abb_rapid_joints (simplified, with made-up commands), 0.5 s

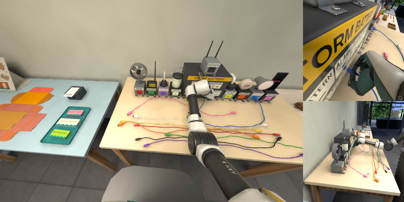R joints 45 2 60 -33 -76 90, 668 -338 40, 40 7 -91, 14 -99 -1, 0, tips 18 35 107, 18 57 110, 7 45 62, -10 44 56, -22 42 50. Torso joints 333. Base. Camera 95 2 582, 67 6 -74, 8 -100 -1
MoveAbsJ [44.7,1.5,60.1,-32.7,-75.5,90.0], v10, fine, tool0;
g_MoveTo 0.5;
Set_thumb [18.3,35.3,106.6];
Set_index [18.2,56.7,109.6];
Set_middle [6.5,44.8,62.3];
Set_ring [-10.4,43.6,56.2];
Set_little [-21.8,41.8,50.3];
Set_torso [332.7];
Set_base [0.0,0.0,0.0];

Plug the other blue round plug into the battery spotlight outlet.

MoveAbsJ [44.9,1.4,60.1,-32.7,-75.3,89.9], v10, fine, tool0;
g_MoveTo 0.0;
Set_thumb [20.9,53.3,95.6];
Set_index [23.2,36.6,94.6];
Set_middle [6.5,45.4,61.7];
Set_ring [-10.5,43.7,56.2];
Set_little [-21.4,41.8,50.3];
Set_base [0.0,0.2,0.0];
